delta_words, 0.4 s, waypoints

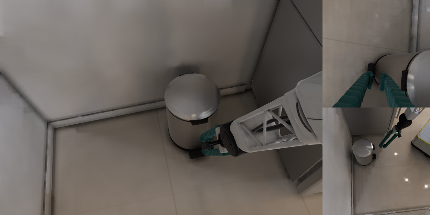R 103 1024 438, -13 93 35, -14 -36 92, 20. Camera 1391, -7 85 52, 100 8 0

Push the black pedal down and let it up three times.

R left 5 down 97 away 28 tipaway 1 close 20
